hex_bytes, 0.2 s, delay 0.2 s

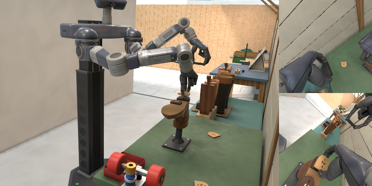R 246 320 1165, 2 100 -2, 46 1 89, 50, tips 16 14 124, 24 79 126, 7 79 125, -10 43 56, -22 42 51. L 344 194 1331, 1 100 -1, -88 1 47, 44, tips 16 -17 124, 24 -77 125, 6 -77 125, -10 -43 56, -22 -42 51. Base. Camera 599, 1 28 96, 100 -4 0

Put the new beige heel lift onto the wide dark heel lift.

804800812800800800A26800800800800800800800800800800800800800800800800800800800800800B03800800800800800800800800800800800800800800800800800800
